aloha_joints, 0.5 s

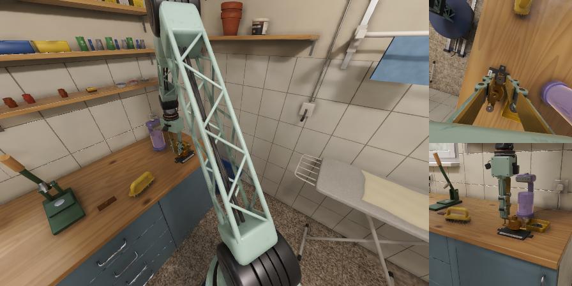R joints 24 38 104 0 38 54, 726 -304 100, 0 0 -100, 98 21 0, 33. Torso joints 147. Base. Camera 35 142 713, 51 -63 -58, -78 -63 0
[0.412, 0.662, 1.813, 0.000, 0.672, 0.945, 0.19, 0.147, 0.000, 0.000, 0.000]

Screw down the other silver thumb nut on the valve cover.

[0.411, 0.661, 1.814, -0.005, 0.670, 0.160, 0.19, 0.147, 0.000, 0.000, 0.000]
